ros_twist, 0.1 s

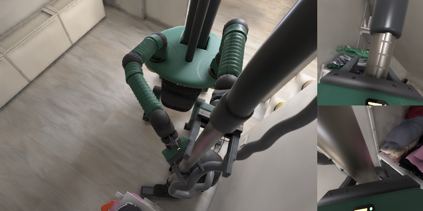R 716 155 734, 50 71 -49, 80 -60 -6, 76. L 750 122 1099, 97 -11 20, -11 -99 0, 77. Base. Camera 865 30 1514, -45 -11 -88, -30 95 4

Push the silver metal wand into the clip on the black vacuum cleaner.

right_twist: {linear: {x: -0.014, y: -0.020, z: 0.002}, angular: {x: 0.00, y: 0.00, z: 0.00}}
right_gripper: {position: 0.077}
left_twist: {linear: {x: -0.038, y: 0.013, z: 0.000}, angular: {x: 0.00, y: 0.00, z: 0.00}}
left_gripper: {position: 0.077}
cmd_vel: {linear: {x: 0.000, y: 0.000}, angular: {z: 0.00}}
